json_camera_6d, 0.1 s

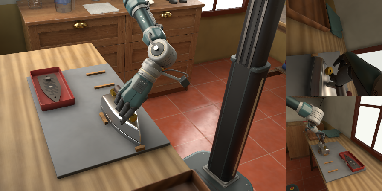R -51 66 934, -39 67 64, -42 49 -77, 11, tips 16 32 123, 15 73 125, 6 43 74, -10 40 66, -22 40 59. Base. Camera 669, 5 -83 -55
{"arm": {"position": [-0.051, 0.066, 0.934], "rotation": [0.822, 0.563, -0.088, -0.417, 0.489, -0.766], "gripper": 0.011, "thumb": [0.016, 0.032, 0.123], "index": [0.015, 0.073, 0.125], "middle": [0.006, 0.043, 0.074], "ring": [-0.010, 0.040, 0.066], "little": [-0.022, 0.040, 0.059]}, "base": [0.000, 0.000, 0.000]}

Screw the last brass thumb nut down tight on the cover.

{"arm": {"position": [-0.031, 0.063, 0.938], "rotation": [0.824, 0.559, -0.092, -0.416, 0.486, -0.769], "gripper": 0.000, "thumb": [0.023, 0.039, 0.121], "index": [0.015, 0.073, 0.125], "middle": [0.006, 0.043, 0.074], "ring": [-0.010, 0.040, 0.065], "little": [-0.022, 0.040, 0.059]}, "base": [0.000, 0.000, 0.000]}
